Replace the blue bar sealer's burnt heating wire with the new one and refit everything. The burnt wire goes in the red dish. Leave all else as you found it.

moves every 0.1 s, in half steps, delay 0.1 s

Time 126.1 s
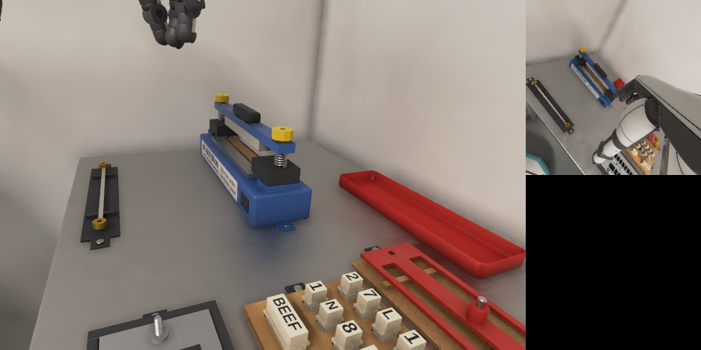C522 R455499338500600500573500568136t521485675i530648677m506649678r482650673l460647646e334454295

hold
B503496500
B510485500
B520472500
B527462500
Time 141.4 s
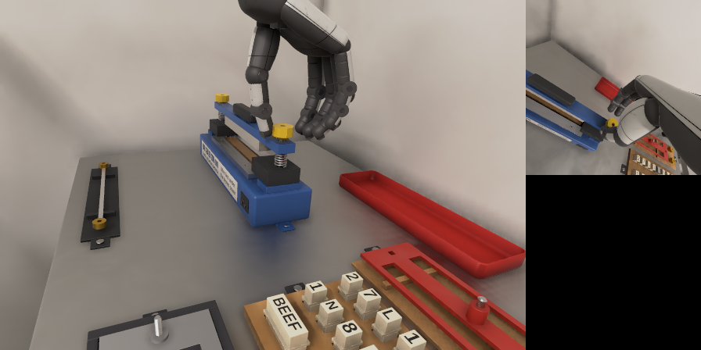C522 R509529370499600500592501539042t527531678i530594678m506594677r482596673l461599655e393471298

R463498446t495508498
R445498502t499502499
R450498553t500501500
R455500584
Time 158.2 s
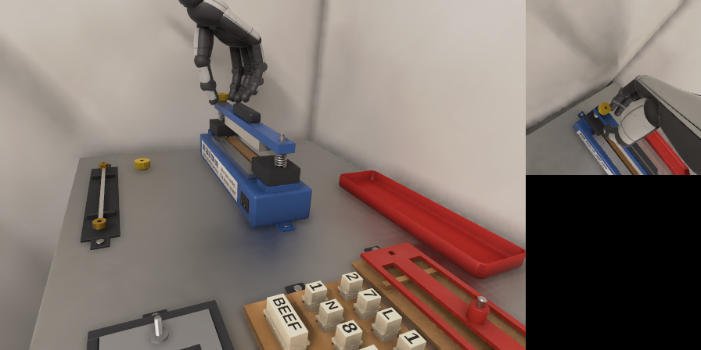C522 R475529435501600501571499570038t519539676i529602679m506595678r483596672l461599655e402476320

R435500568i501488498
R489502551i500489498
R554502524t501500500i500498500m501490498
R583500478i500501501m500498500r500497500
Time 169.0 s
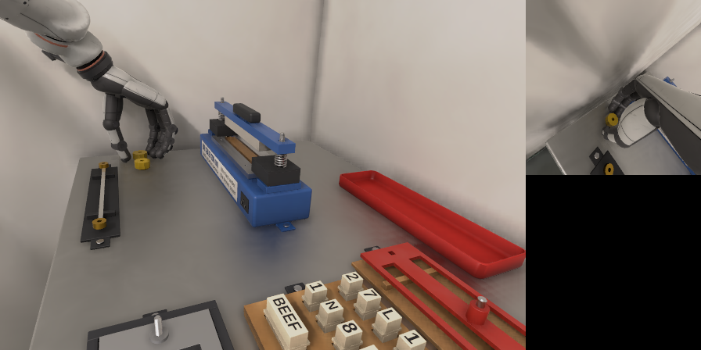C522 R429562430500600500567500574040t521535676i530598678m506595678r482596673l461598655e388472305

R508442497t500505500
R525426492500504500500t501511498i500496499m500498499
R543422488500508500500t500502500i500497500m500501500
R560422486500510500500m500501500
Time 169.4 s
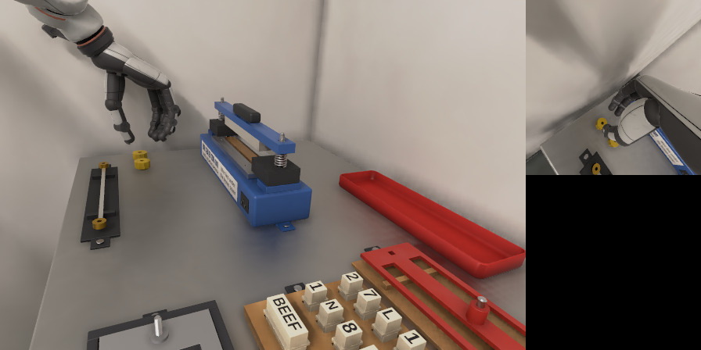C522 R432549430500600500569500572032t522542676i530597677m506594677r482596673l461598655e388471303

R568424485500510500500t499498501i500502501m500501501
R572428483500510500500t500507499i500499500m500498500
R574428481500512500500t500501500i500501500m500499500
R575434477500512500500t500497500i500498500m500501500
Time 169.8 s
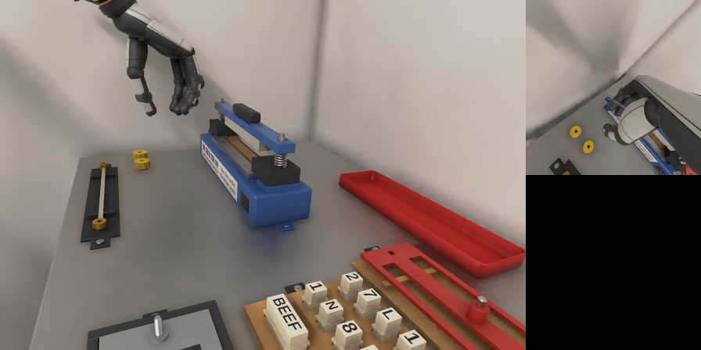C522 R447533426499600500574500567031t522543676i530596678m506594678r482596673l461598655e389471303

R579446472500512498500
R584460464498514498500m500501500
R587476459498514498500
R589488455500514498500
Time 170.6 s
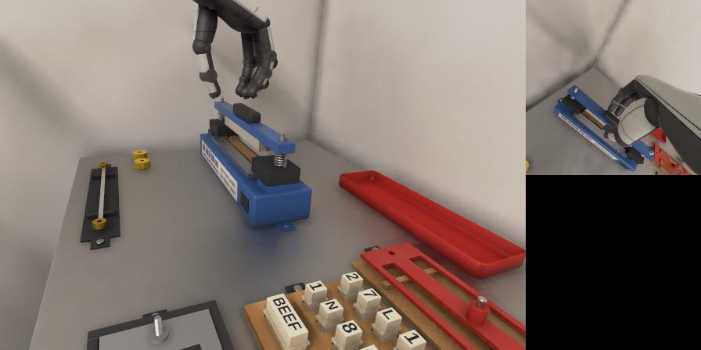C522 R484522410499600501586500551036t521538676i530595678m506595678r482596673l461598655e396473307

R532542479498506498500
R511538491
R500524498500500498500
hold
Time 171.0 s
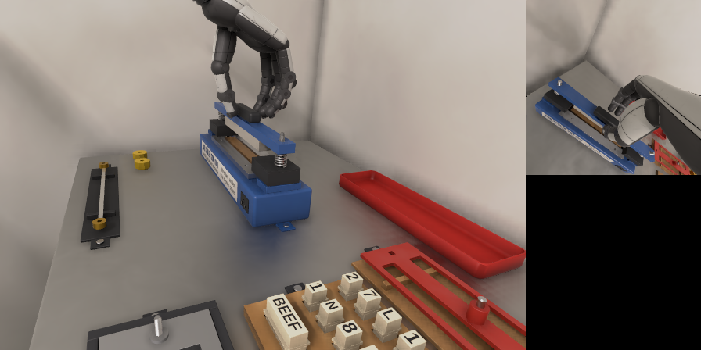C522 R491530406499600500588501548036t521538676i530595678m506595678r482596673l461598655e397473307

hold
R498498498
hold
hold
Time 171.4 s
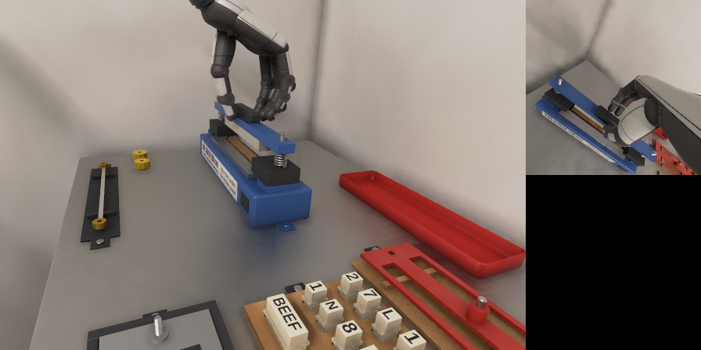C522 R491531406500600500588500548036t521538676i530595678m506595678r482596673l461598655e397473307

hold
hold
Rt500504500i500496500m500495500r500494500l500495500
hold
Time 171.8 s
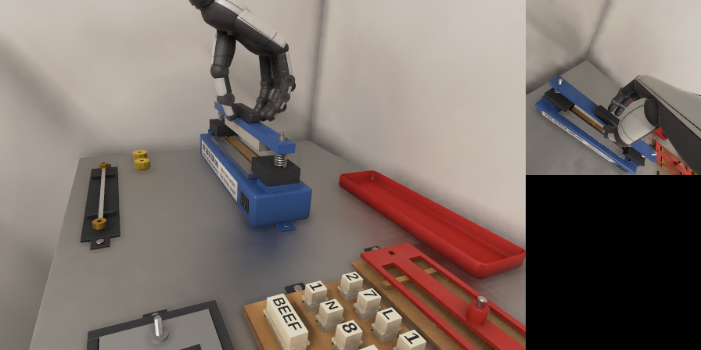C522 R491531406500600500588500548036t521538676i530595678m506595678r482596673l461598655e397473307

Ri500496500m500495500r500494500l500495500
Rt500503500i500496500m500495500r500494500l500495500
Rt500503500i500496500m500495500r500494500l500495500
Ri500496500m500495500r500494500l500495500
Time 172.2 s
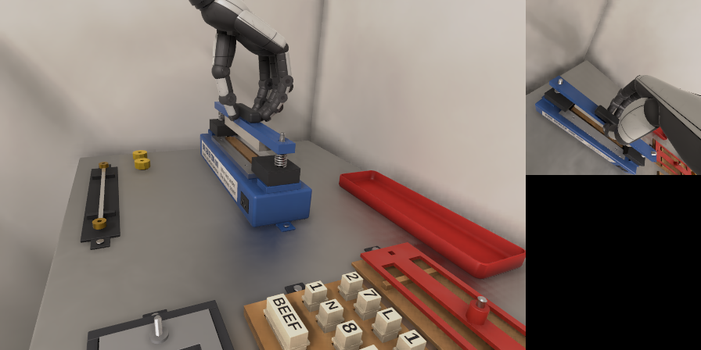C522 R491531406500600500588500548025t521543676i530589678m506588678r482588673l461591655e397473307

Rt500499500i500496500m500495500r500494499l500494500
Ri500495500m500495500r500494500l500494500
Rt500505499i500498499m500499499r500498500l500497500
Rt500507499i500498499
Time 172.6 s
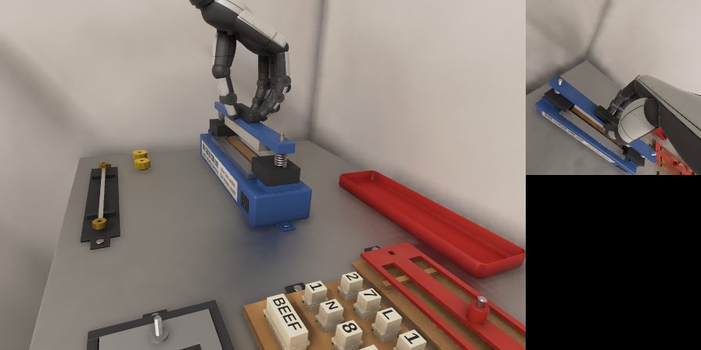C522 R491531406500600500588500548021t521542676i530585678m506583678r482580673l461584655e397473307

Rt500508499i500498499m500499499r500499500l500499500
R498498500i500496499r500499500
Rt501507498m500497499r500498499
Rt501509498i500494499m500496499r500497499l500499500
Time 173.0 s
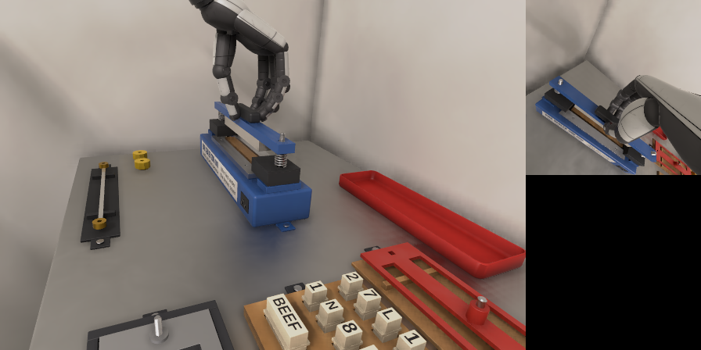C522 R490531407500600500588500548019t521544677i530585678m506584678r482581673l461583655e397473307

Rt501510498
Rt501511497
Rt501513497i499494498
Rt501514496i499493498m500496499r501497499
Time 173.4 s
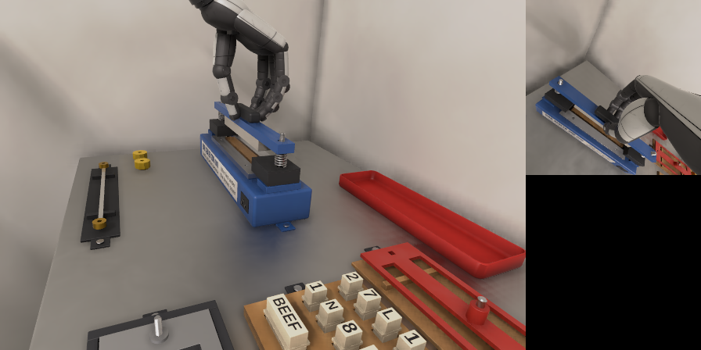C522 R490531407500600500588500548018t521545677i530585678m506583678r482580673l461582655e397473307

hold
Rt501516495i500492497
hold
Rt502518495i500491497m501495498
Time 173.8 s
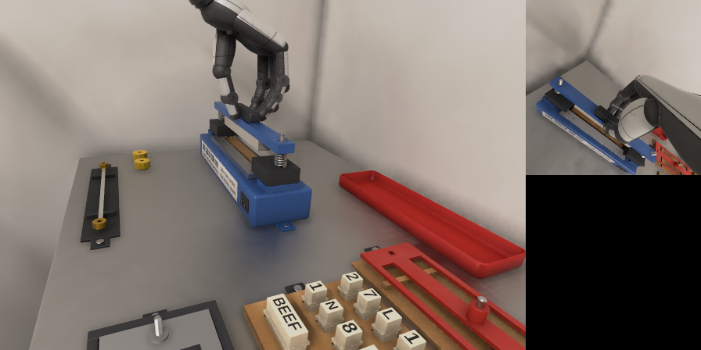C522 R490531407500600500587500549017t521545676i530584678m505583678r482580673l461582655e397473307

hold
Rt502520494
hold
Rt502521494i499489497r500496498
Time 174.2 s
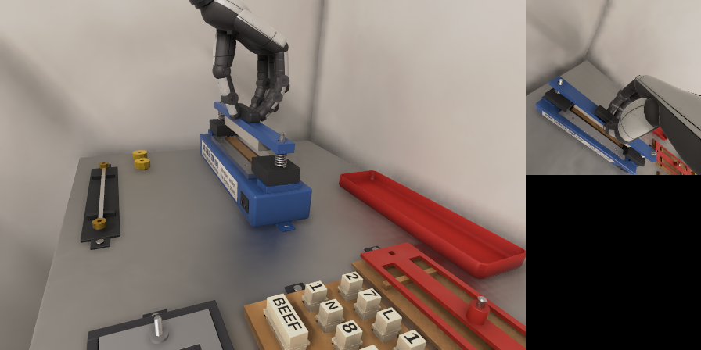C522 R490531407500600500587500548017t522545676i530584678m506583678r482580673l461582655e397473307

Rt502522493i499489496m500494497
Rt502523493i499488496
Rt502524493
Rt502525492i499488496m500494498
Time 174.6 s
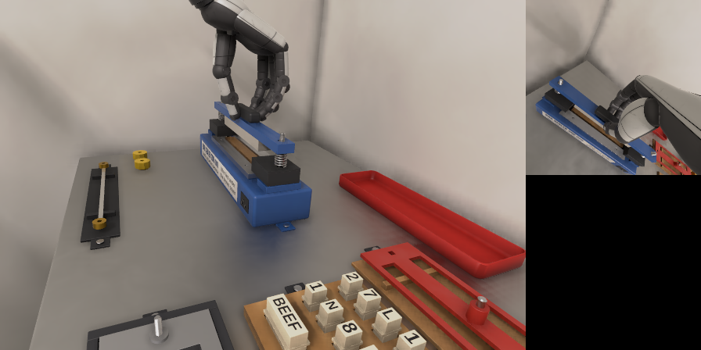C522 R490531407500600500587500549016t522545676i530584678m506582677r482579673l461582655e397473307

R500494498t502526491i499487495
R500482498t503527491
R498468498t503528490i500486495
R498456498
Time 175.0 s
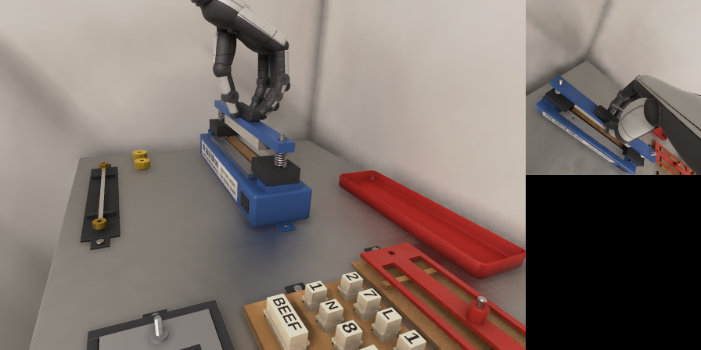C522 R491529407500600500587500549016t521546676i529584678m506582678r482580673l461582655e397473307

R498452498t503529490i499485495m501492497r501495498
R498454502
R498464502
hold
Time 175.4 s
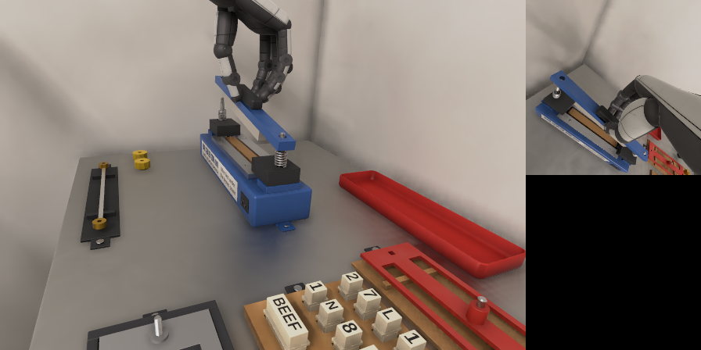C522 R491522406500600500588500548016t520546676i529584678m506582678r482580673l461582655e398473307

R496486504
hold
hold
hold
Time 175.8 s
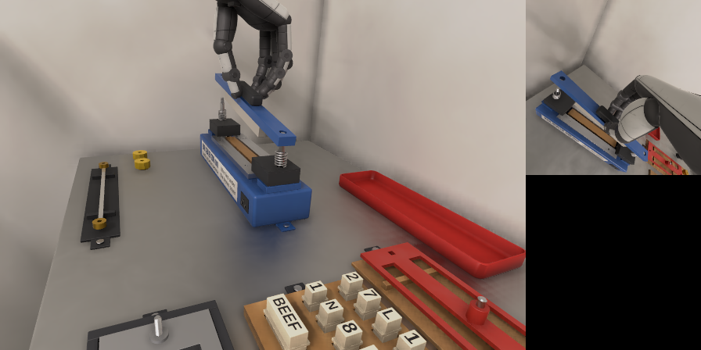C522 R491521406500600500587500548016t520546676i529584678m506582678r482580673l461582655e398473308

hold
hold
R498488500
R498482500
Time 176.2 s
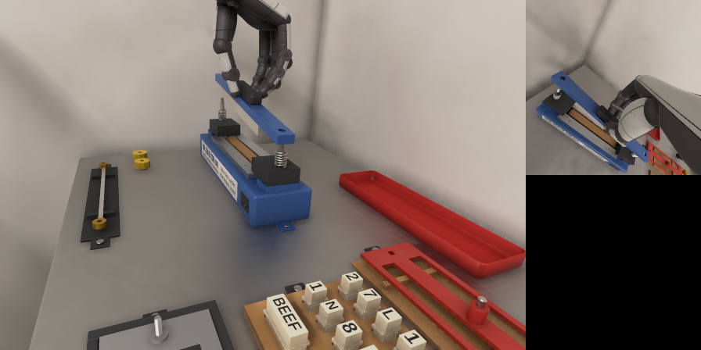C522 R491521406500600500587500549016t521546676i529584678m506582678r482579673l461582655e398473308

R498478502
R496478502
hold
hold
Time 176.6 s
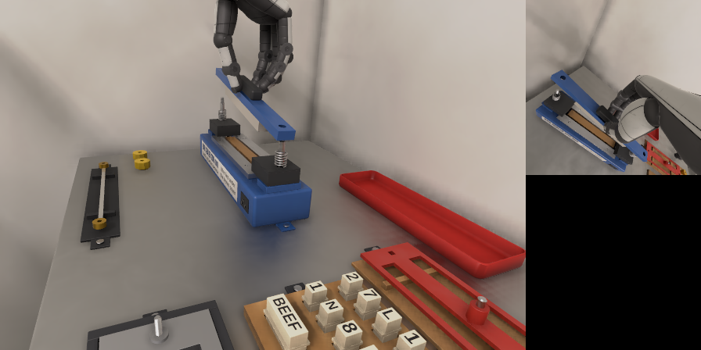C522 R491518406500600500588500548016t521546676i529584678m506582678r482580673l461582655e398473308

hold
hold
hold
R498486502t504530489r501496498
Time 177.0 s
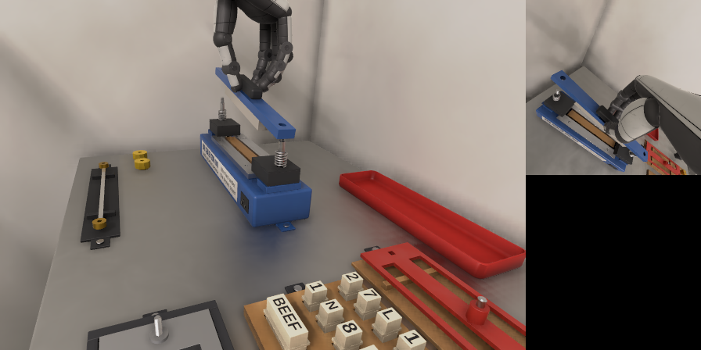C522 R491518406500600500587500548016t521546676i529584678m506582678r482580673l461582655e398473308

R498482502
R496478502
R498482500
R500486498t503529490i500483494m500492496r500498499
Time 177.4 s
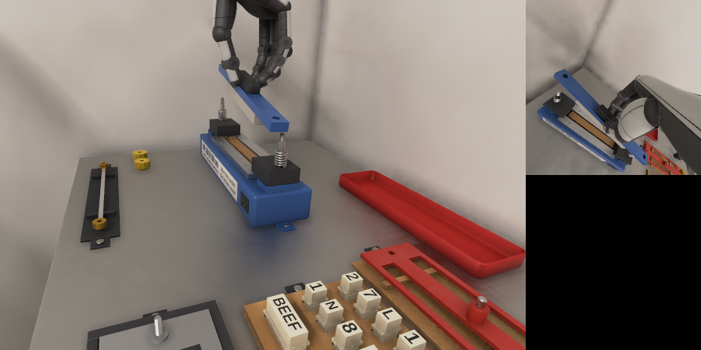C522 R490516407500600500587500548016t522547676i529585678m506582678r483579672l461582655e398473309

R498490496
R498492496
hold
hold
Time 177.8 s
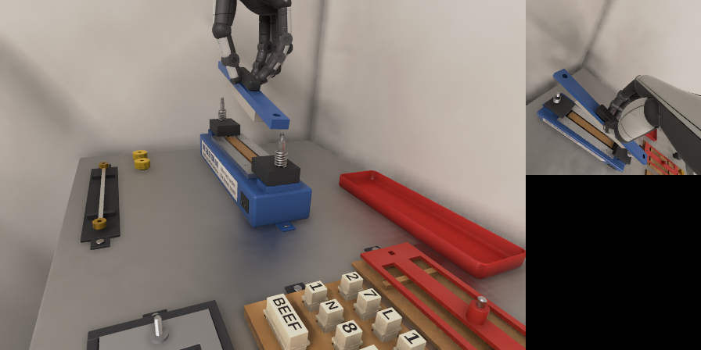C522 R490515407500600500588500548016t523547676i530585678m506582678r482579672l461582655e399473309

hold
R521494508496500498500
R544494521492498497500t501529490
R567498533486496495500
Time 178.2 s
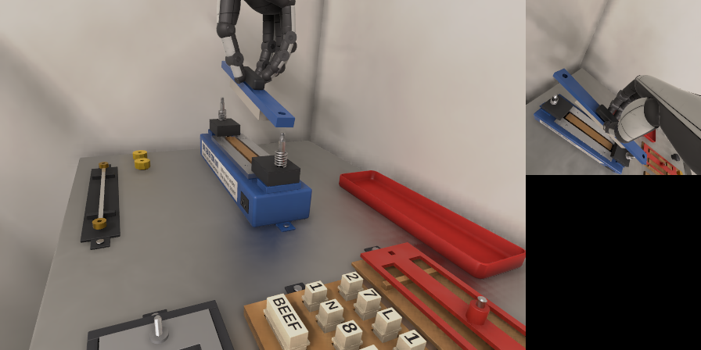C522 R494514408501600498587500548016t523547676i530585678m506582678r482579672l461582655e400474311

R581500538485494492500
R584516541485494492500
R575540536487496493500
R548568521492498495500
